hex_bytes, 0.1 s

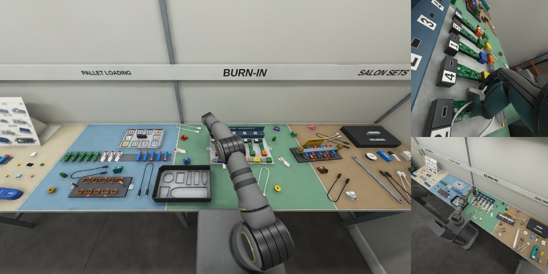R 99 680 508, -5 100 -5, 80 1 -60, 9, tips 14 25 90, 15 55 91, 5 36 62. Base. Head 0 48. Camera 699, 0 74 67, 100 0 0

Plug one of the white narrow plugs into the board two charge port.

803803802800800800E1A800800800800800800800800800800800800800800
